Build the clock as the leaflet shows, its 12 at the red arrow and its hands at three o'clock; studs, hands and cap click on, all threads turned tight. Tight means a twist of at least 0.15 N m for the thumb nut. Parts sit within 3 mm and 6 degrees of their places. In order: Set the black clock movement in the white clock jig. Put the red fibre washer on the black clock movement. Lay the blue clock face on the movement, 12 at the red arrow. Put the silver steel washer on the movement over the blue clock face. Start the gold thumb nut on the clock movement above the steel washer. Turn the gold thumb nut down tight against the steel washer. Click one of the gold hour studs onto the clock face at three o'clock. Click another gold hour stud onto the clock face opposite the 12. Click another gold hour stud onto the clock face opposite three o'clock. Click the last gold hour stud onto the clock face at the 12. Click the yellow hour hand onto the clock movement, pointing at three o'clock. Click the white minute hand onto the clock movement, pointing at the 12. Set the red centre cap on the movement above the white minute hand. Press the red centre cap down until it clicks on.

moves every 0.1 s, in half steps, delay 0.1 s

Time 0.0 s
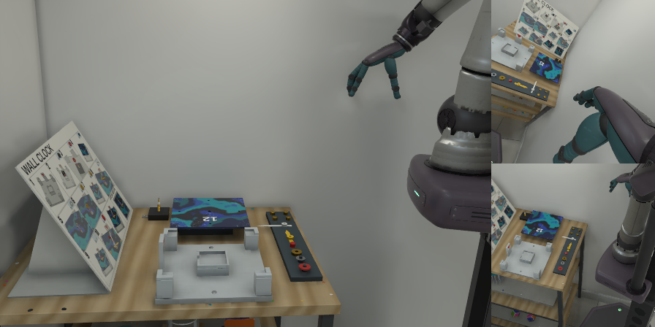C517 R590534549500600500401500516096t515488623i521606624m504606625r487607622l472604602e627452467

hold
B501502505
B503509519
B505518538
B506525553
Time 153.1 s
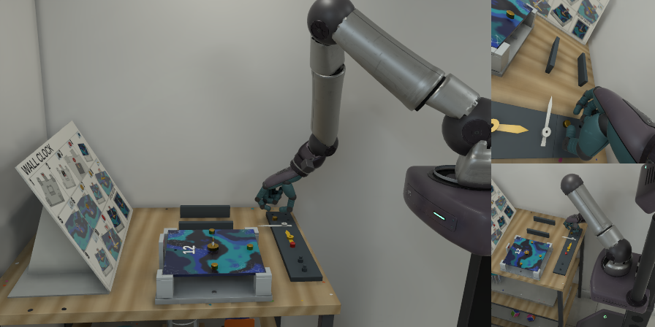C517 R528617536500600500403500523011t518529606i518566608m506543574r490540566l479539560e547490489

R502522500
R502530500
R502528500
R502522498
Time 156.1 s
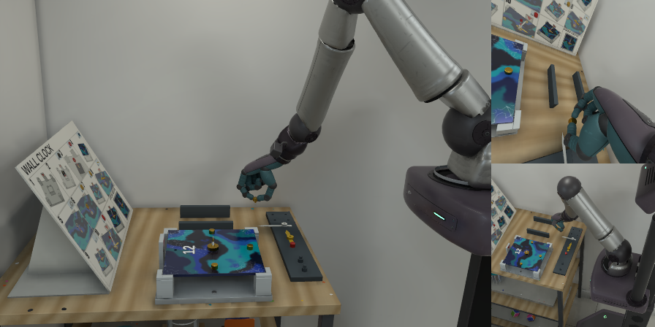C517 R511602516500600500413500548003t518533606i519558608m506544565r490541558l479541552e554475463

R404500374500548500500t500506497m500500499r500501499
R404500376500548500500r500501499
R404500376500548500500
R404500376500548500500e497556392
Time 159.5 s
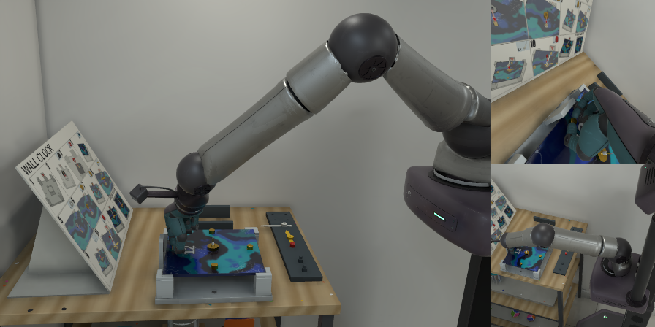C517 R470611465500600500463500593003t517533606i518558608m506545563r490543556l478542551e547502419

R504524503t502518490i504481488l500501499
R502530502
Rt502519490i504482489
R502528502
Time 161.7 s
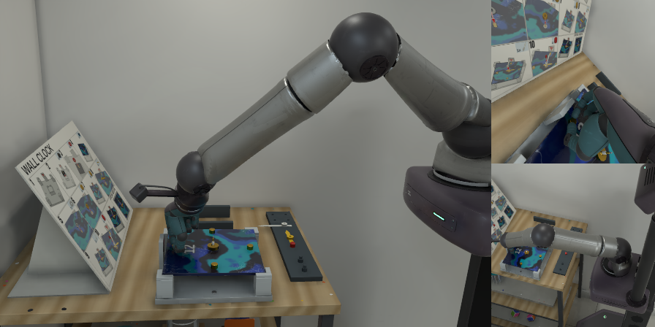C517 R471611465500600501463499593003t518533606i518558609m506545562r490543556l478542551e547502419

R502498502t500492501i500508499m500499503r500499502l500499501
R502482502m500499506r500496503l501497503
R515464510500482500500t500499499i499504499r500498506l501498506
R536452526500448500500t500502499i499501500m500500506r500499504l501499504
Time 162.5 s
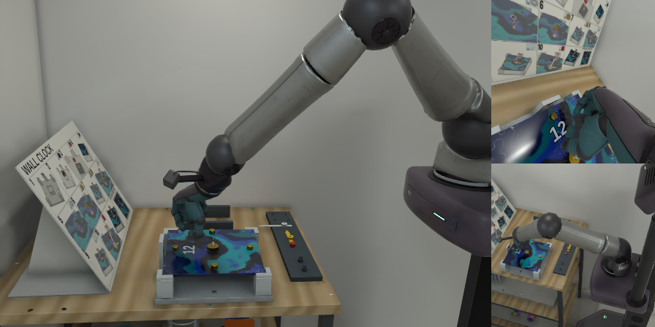C517 R478604471500600501432500573012t518528606i517566608m506544572r490540562l478540556e553488425

R589496550500378502500m500500501r500500502l500500502
R590498548498376502500
R590498548498376502500r500499501
R589498552496376499500l501500501
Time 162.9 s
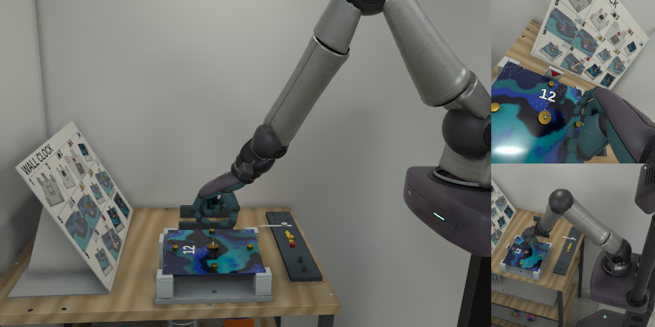C517 R492603480500600502401500514012t518528606i517566608m506544574r490541566l478540559e554476449

R591500555498378500500e495510611
R592500557498378498500
R594502557498378498500
R594502559499378496500
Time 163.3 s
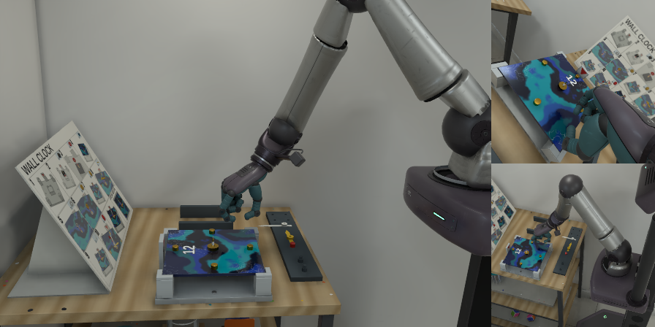C517 R504603487498600501411499455012t518528606i517566608m506544574r490540566l479540559e554476470

R592502559499378496500
R592504561501378496500
R588512560500378498500
R586524558500382498500
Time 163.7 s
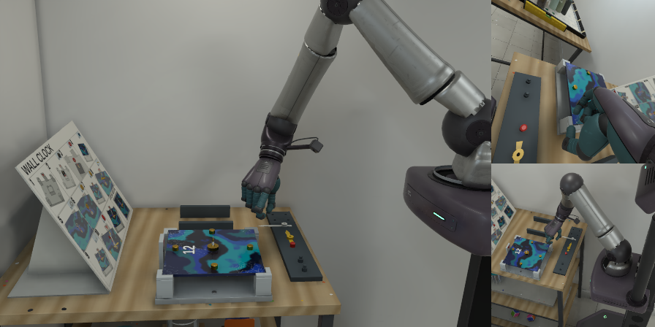C517 R520603496499600500468500405012t518528606i517566608m506544574r490540566l479540559e551481478

R575544552500394498500
R560568544500414498500
R540574531500440498500
R522558518
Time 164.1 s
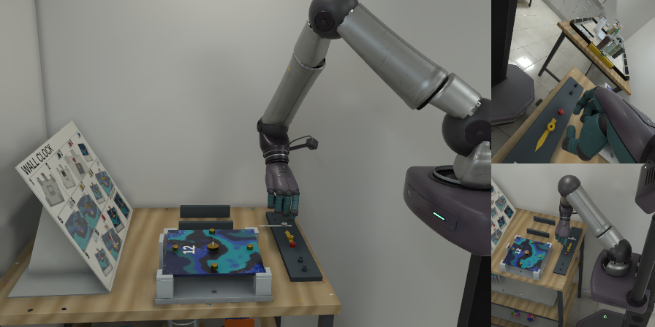C517 R533609504499600499528499404012t518528606i517566608m506544574r490540566l479540559e546489482

R509532507502486500500
R504512503
hold
hold
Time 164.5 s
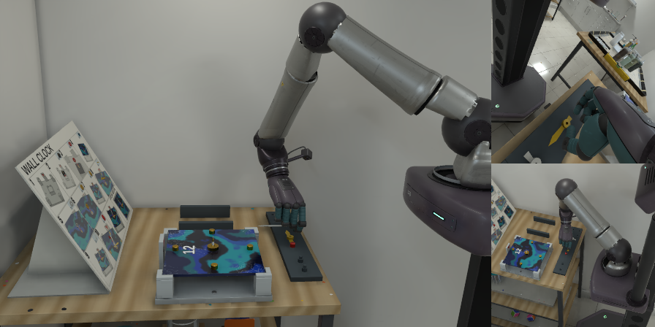C517 R536616507500600499541499409012t518528606i517566608m506544574r490540566l479540559e543495484

hold
hold
hold
R503500496
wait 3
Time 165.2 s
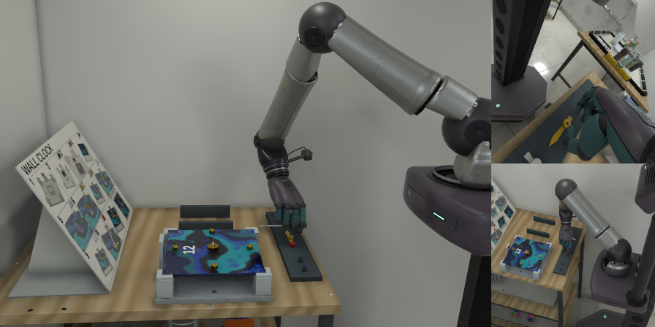C517 R536617506500600500541500409012t518528606i517566608m506544574r490540566l479540559e543495483

hold
R500514498t500499500i500501500e496510510
R500528498
R502534498
R502532500
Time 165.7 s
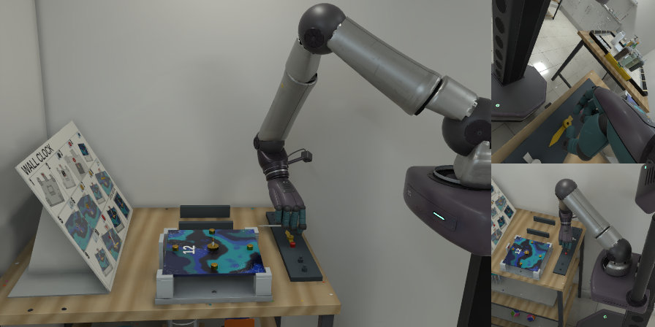C517 R536619506500600500541500409013t518528606i517567608m506544574r490540566l479540559e542496484

R502522500
R502516498
hold
hold
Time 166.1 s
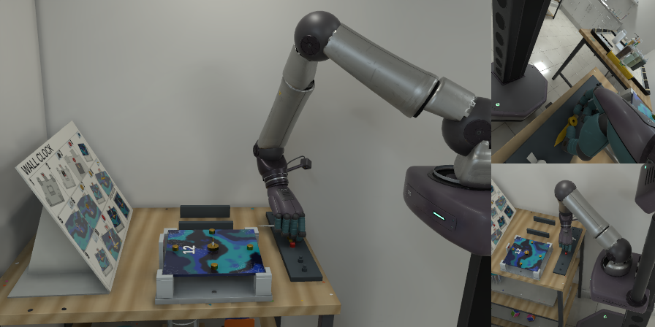C517 R536623506500600500541500409013t518528606i517567608m506544574r490540566l479540559e541499485

hold
Rt500505500i500495500
hold
hold
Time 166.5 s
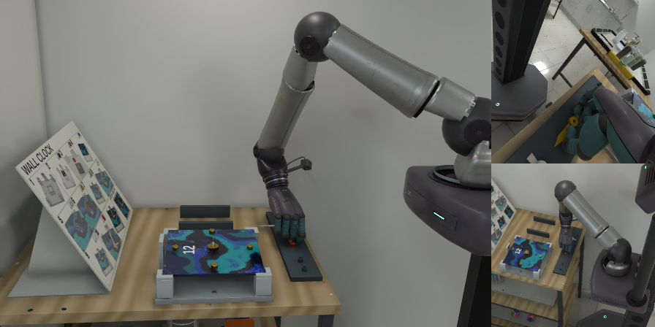C517 R536623506500600500541500409010t517529606i518565607m506544574r490540566l479540559e541499485

Ri501495500
Rt500497500
Ri501496500
Rt500499500i500499500
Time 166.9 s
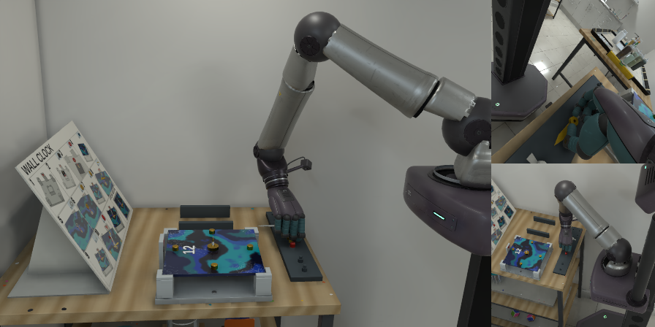C517 R536623506500600500541500409006t517531606i519560607m506544574r490540566l479540559e541499485

Rt500505499i500497498m500500498r500500498l500500499
Rt501509498i501494497m500500497r500500497l500500497
Rt501509497i501493496m500500497
R500496500t501509497i502491496m500500497r500500497
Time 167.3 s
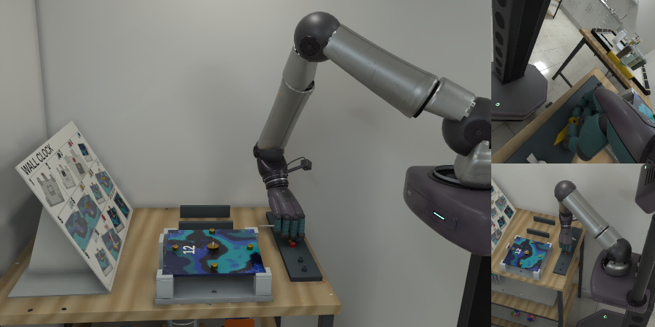C517 R536623506500600500541500409005t518532606i519559607m506544572r490540564l479540558e541499485

R502490500m500500497r500500497l501501498
R502478500m500500497l501501498
R502462500t500505497i500493496m500500497r500500497l501501498
R497436495t500503498i500496498m500500497l500500498
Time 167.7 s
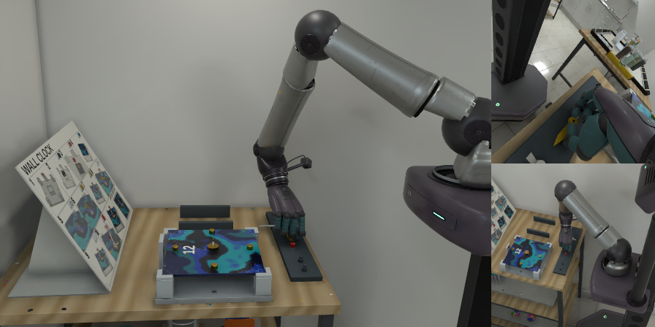C517 R536622506500600500541500409004t518533606i519559608m506544569r490540561l479540555e541498485

R488406488m500500497r500500497l500500498
R468396471i501495498m500500497r499501498l500500498
R442408446m500501498
R420436427l500501499e510470449
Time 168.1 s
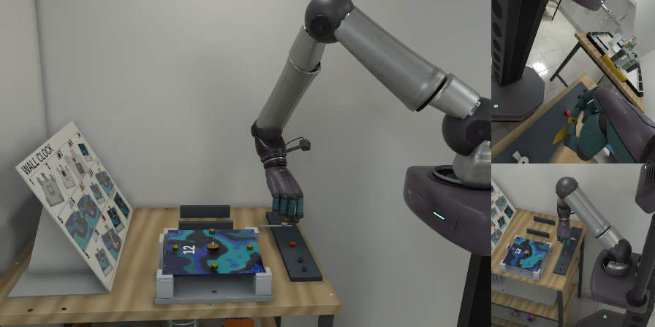C517 R532607504499600500541500409004t518533606i519559608m506544564r490541558l479541553e545489480

R404464414m500501499r500501499l500501499e495492453
R397484409i501495497e484510457
R396494405r500502499e479522456
R394498404i501494497e474530458
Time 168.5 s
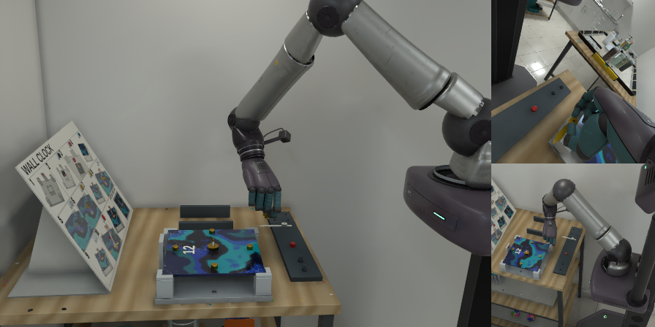C517 R517601490500600500541500409005t518533606i518559608m506545563r490542557l478542552e545486472

R394500404i501495497e474534459
R394500404e471540463
R395502405
R413504422t499502498
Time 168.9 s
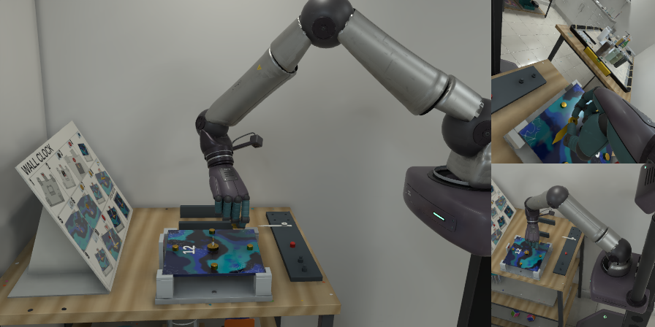C517 R499602474500600500541500409005t518533606i519559608m506545563r490543557l478542551e541491465

R447508449t499503498i501494497
R477508478t499504498
R495504495t500503498r500500499
Ri501495497
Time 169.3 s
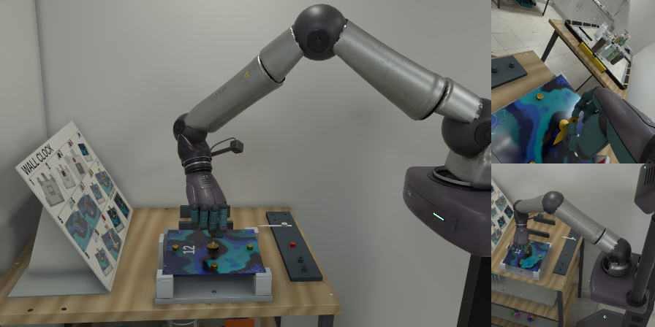C517 R490603466500600500541500409005t518533606i519559608m506545563r490543557l478542551e538497461

Rt500502498
hold
hold
R502500502500492500500
R502502502500484500500
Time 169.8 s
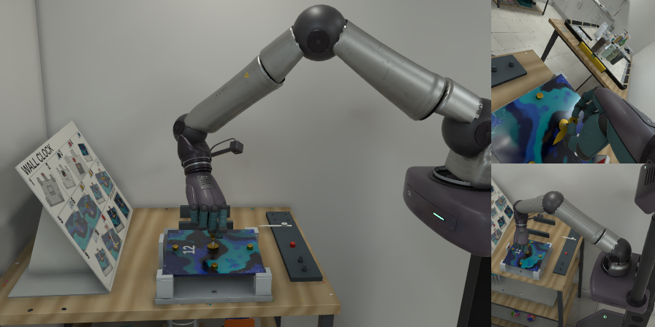C517 R490603466500600500541500409005t518533606i519559608m506545563r490543556l478542551e538497461

R502504502500484500500
R502508502
R502516502
R502524500
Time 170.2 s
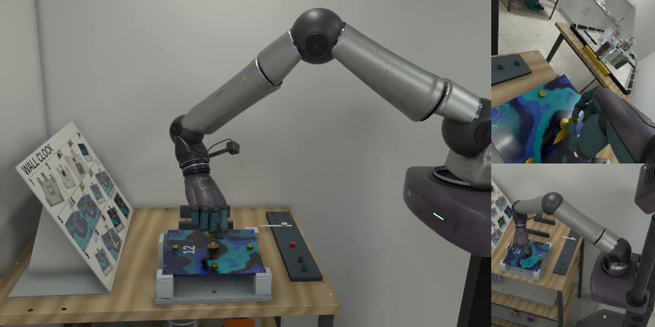C517 R490604466500600500548500412005t518533606i519559608m506545563r490543556l478542551e537499461

R502524500
R502520500
R502516500
R504514501
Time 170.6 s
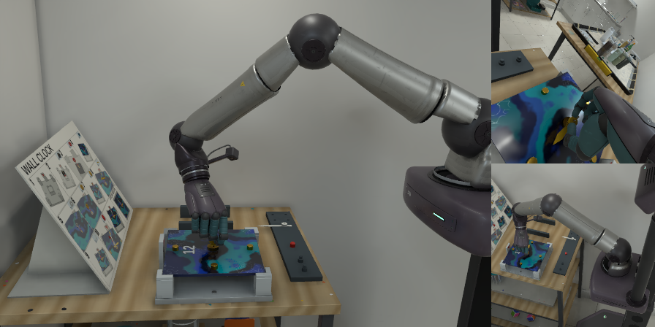C517 R490607466500600500548500412005t518533606i519559608m506545563r490543556l478542551e536501461

R502514500t499503499i501493497
R502514500t499504499
Ri501492497
Rt500505498i501491496
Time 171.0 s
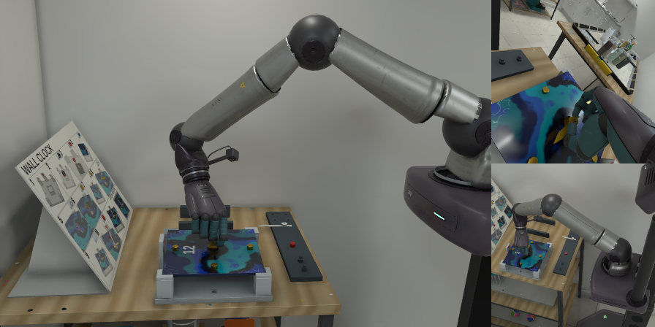C517 R490608467500600500548500412005t518533605i519560607m506545563r490543556l478542551e536502461

Rt500506498i501490496
Rt500507498
R502510500t501508497
R502504500
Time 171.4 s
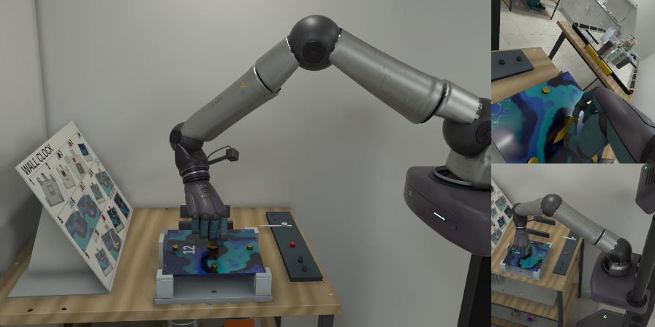C517 R490608467500600500548500412005t518533605i518560607m506545563r490543556l478542551e536502461

R502500500
R504500503
R504502503
R504506503
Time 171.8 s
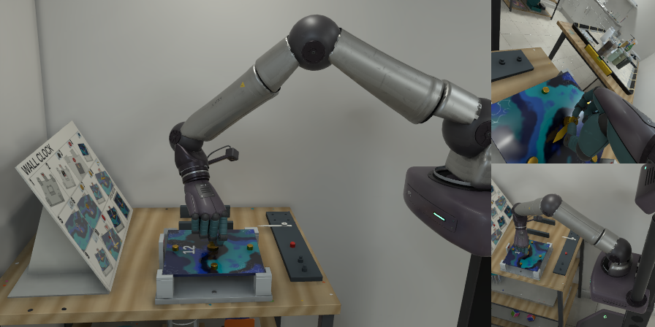C517 R490608467500600500548500412005t518533606i518560608m506545563r490543556l478542551e536501461

R504510503
R504514503
hold
R504514503
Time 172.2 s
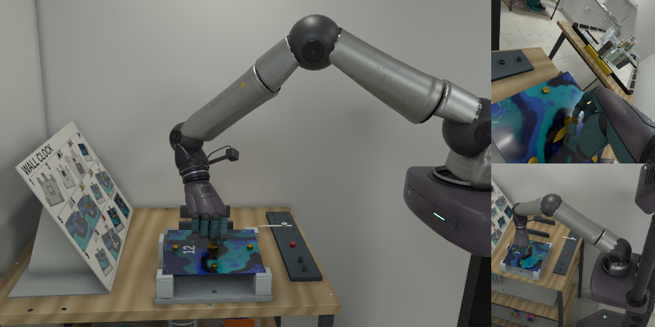C517 R490608467500600500548500412005t518533606i518560607m506545563r490543556l478542551e536501461

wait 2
R504506503
R504502503
R506500503
R506498503
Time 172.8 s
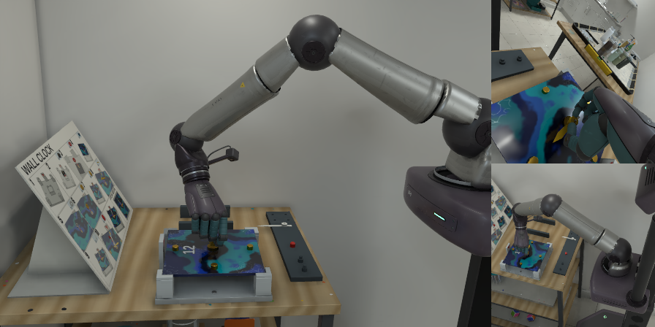C517 R490608467500600500548500412005t518533606i518560608m506545563r490543556l478542551e536502461

R506498503t500506497i501493497m500500499l500500499
R504502503t500503498i501495498
R502508502
R502510502t500504498i501494497
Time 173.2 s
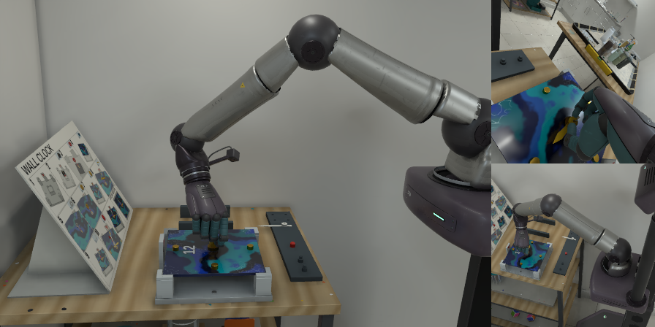C517 R490608467500600500548500412004t517533606i518559608m506545562r490543556l478542551e536501461

Rt500503498i501495497m500500501l500500501
hold
Rt500504498i501494497
Rt500505498i501493497
Rt501506497i502492496l501500500
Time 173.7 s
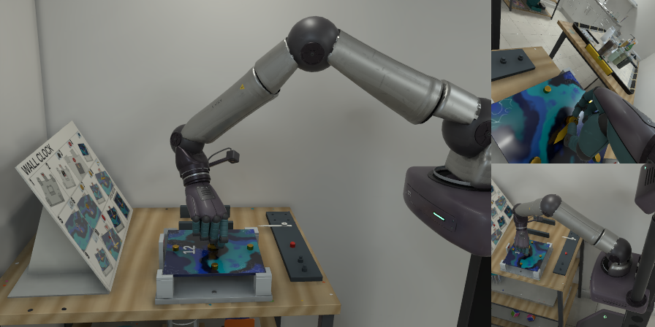C517 R490609467500600500548500412004t518533606i519560608m506545563r490543556l478542551e535502462

Rt501507497i502491496
R502506500m500500499
R504508501500498500500t500506497
R502512500500496500500i501492496
R502518500t500505498
R502524500i501492497
R502528500
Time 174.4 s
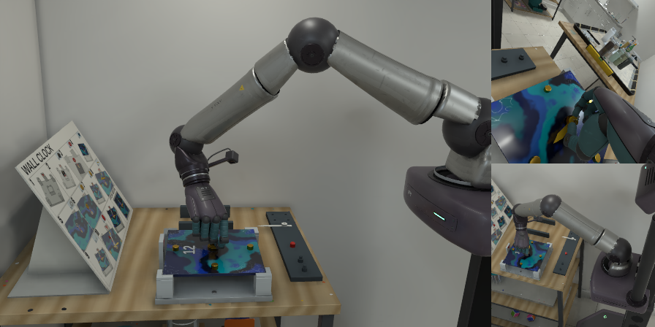C517 R490609467500600500549500413004t518533605i519560607m506545562r490543556l478542551e535503461

R504530501i501492498
hold
R504528501
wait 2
R504518501t500506499
R504508501i501491498
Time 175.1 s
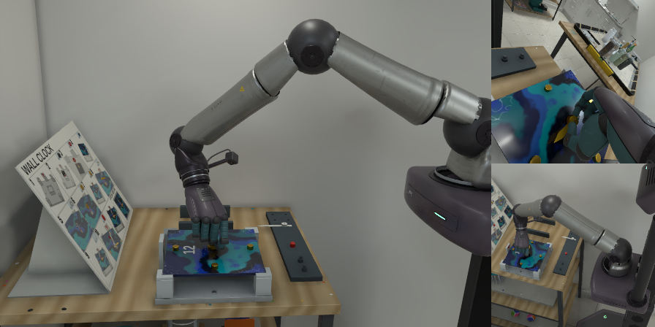C517 R490610467499600499550500413005t518533605i519561606m506545562r490543556l478542551e535503462

R504498501
R504490501t500506498
R504488501
hold
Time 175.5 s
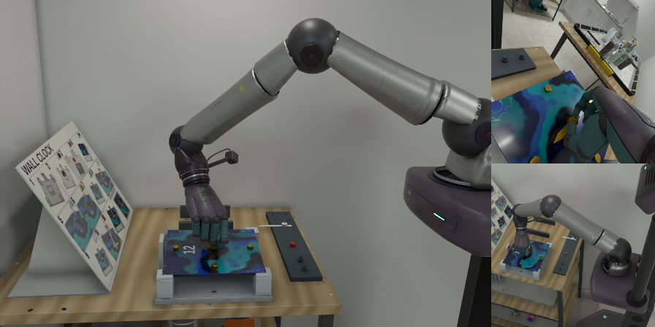C517 R490609467500600500550500413004t518533606i518560608m506545562r490543556l478542551e535503461

hold
R502494500t501507496
hold
hold
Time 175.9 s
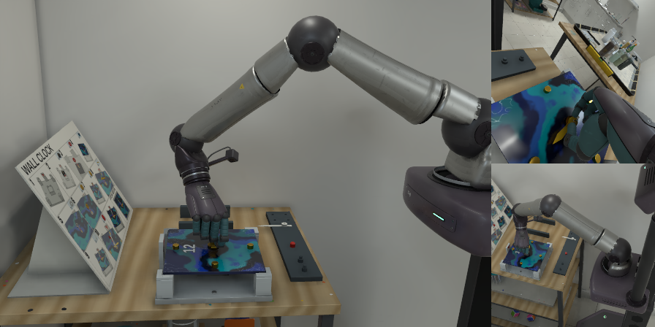C517 R490608467500600500550500413004t518533606i518559608m506545562r490543556l478542551e535502461

R502498500
R502502500t500503498i500496498e499502508
R502506500t500499500i500501500
R502506500t500497500i500502500
R502500502t500495500i500505500
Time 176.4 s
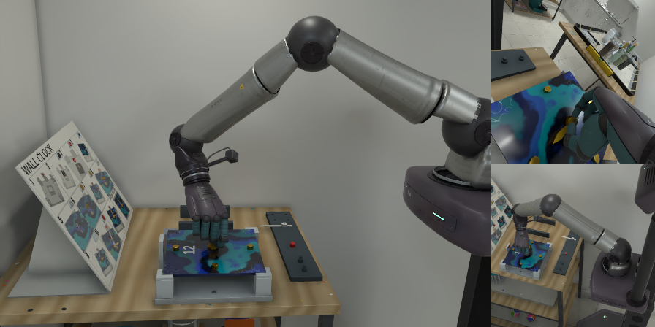C517 R490609467500600500550500413005t518533606i518560609m506545562r490543556l478542551e535502462

R502480500t499493502i499507499m500499503r500499502l500499502
R507456507500496500500t499497500m500498507r500499504l501498503
R534448544500476500500t500499500m500499508r500497505l501498506
R566456585500452500500i500501500m500499507r500499506
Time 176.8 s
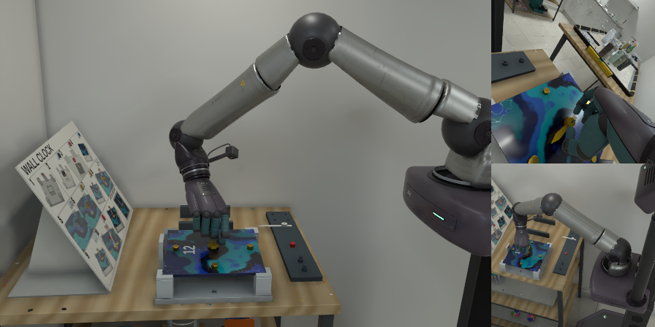C517 R490605467500600500551500414014t517527607i517567608m506543567r490542559l478540553e536500462

R592474622500432500500i500499500m500500505l500500503
R604488638500422498500i500499500r500500504l500500502e505492497
R607496642500418498500m500500502r500500502l500500502e495508467
R607498642500416498500r500500502e487524441
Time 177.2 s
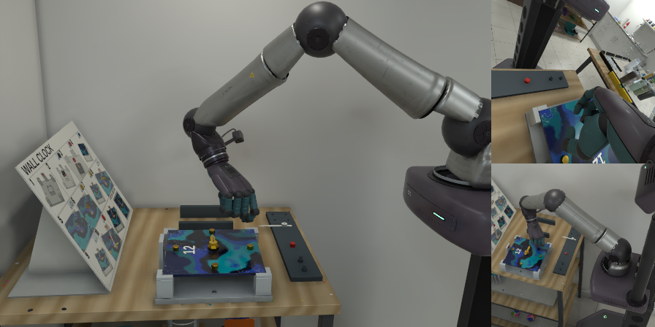C517 R504601486499600500578500437013t518527606i517567608m506543573r490540564l479540558e539496464

R609498643500416498500e484536433
R610502641500418498500e481548430
R604516636500422498500e476568433
R596536624500428498500e471590441
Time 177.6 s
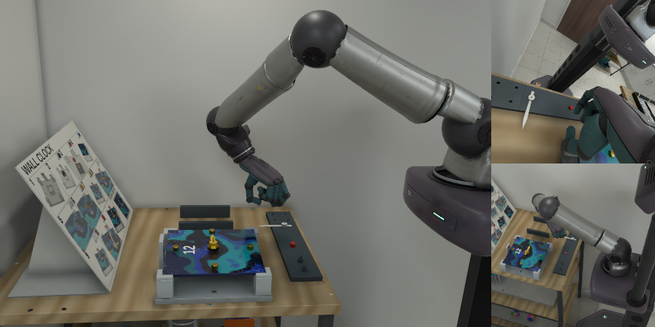C517 R522602509500600499598500479013t518527606i517567608m506543574r490541566l479540559e537500455

R574568599502442498500e467614454
R550586567502460500500e471608475
R529576537502478500500
R513550518502490500500
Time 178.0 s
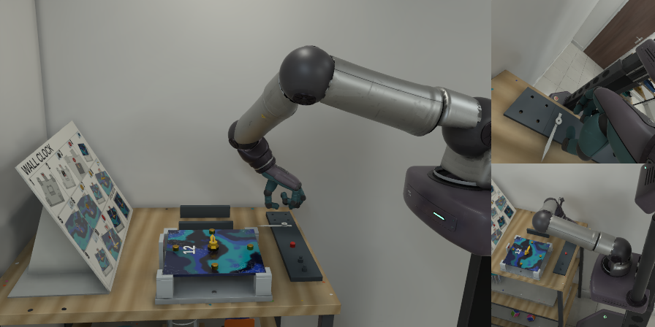C517 R533612524500600499600500509013t518527606i517567608m506543574r490541566l479540559e532515447

hold
hold
hold
hold
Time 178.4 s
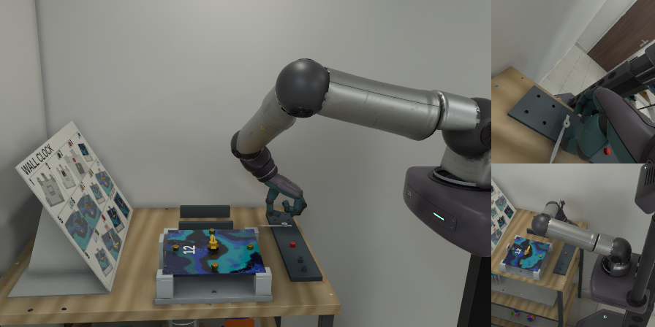C517 R534617526500600500599500512013t518527606i517567608m506543574r490541566l479540559e530520447

hold
R502514500t500501500i500499500
R504528501
R504536501
R504532501
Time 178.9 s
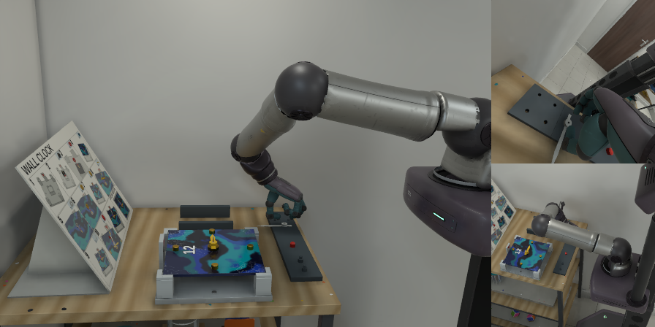C517 R534619526501600500599499512012t518528606i517566608m506543574r490541566l479540559e530522448

R502524500
R502516500
hold
hold
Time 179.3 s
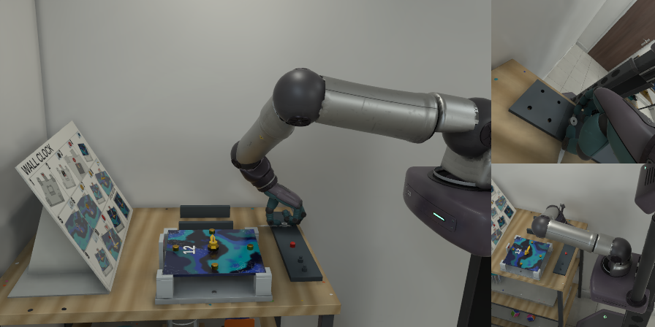C517 R534623526501600500599499512011t518528606i517566607m506543574r490541566l479540559e530525448

hold
Rt500504500i501495500
hold
Rt500504500
Rt500503500i500496500
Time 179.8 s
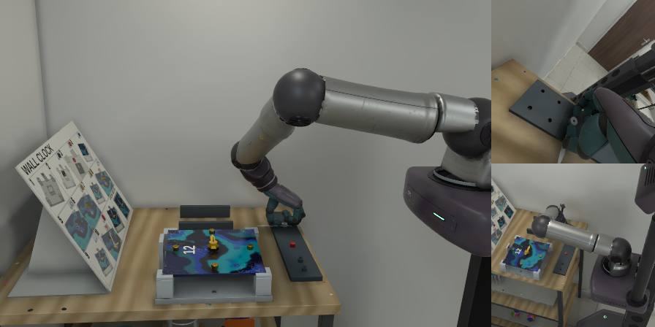C517 R534623526500600500599500512008t518530606i518563607m506543574r490541566l479540559e529525448

Ri500496500
Rt500498501i500496501
Rt500499500i500499500
Rt501503498i501497498m500501499r500500499l500500499
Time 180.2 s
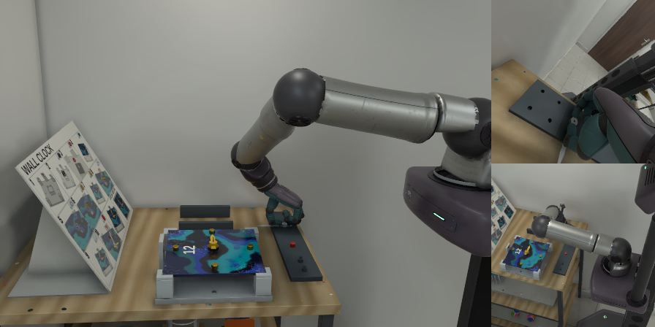C517 R534623526500600500599500512004t517532606i518558608m506543574r490541566l479540559e529525449

Rt501508496i501495496m500500497r500500497l500500497
Rt501509496i501493496l501500497
R502496500t500509496i501491496m500500497r500500497
R502490500m500500497r500500497l501501498
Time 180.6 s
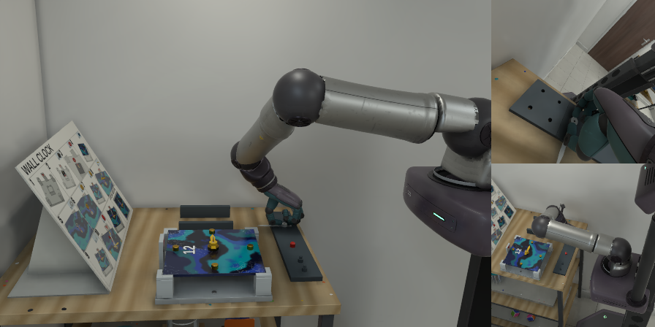C517 R534623526500600500599500512003t518533606i518559607m507543571r490541563l479540557e529525449

R502478500m500500497l500501498
R502462500t500505497i501494497m500500497r500500497l500500498
R499436494t500503498i501496498m500500497r500500497l500500498
R490406484m500500497l500501498
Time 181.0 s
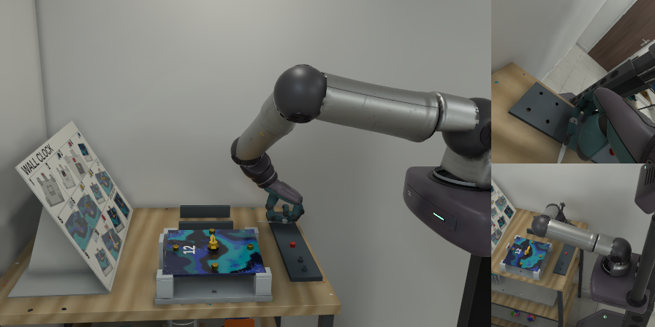C517 R534619526500600500599500512003t518533606i518559608m507543567r490541560l479540554e530523448

R473396463m500500497r500501498l500501498
R455408436m500501498
R437436411t500504498i501495497l500501499
R425466395i501494497m500501499r499501499
